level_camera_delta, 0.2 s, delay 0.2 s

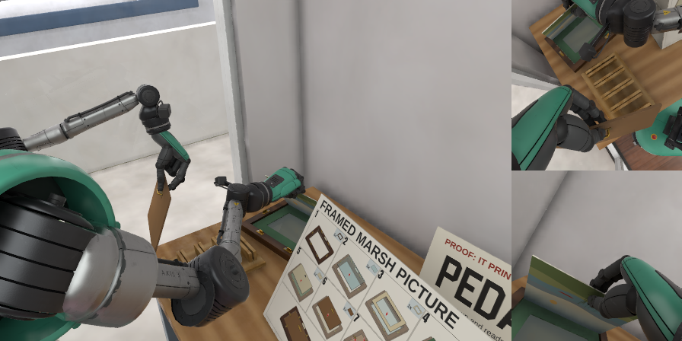R 55 581 967, 44 76 48, 61 -64 46, 0, tips 16 42 124, 25 54 125, 7 54 125, -10 43 56, -22 42 51. L -260 497 896, -38 82 -43, -78 -53 -33, 0, tips 13 -38 124, 24 -50 124, 4 -53 124, -10 -43 56, -22 -42 51. Base. Camera 714, -4 46 89, 100 8 0

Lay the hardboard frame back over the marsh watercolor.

R489520486498497502500t507516494i497491497m499490495r500500500l501499501 L500500500t506473488i495515492m501511494r500500500l500500500 B500500500
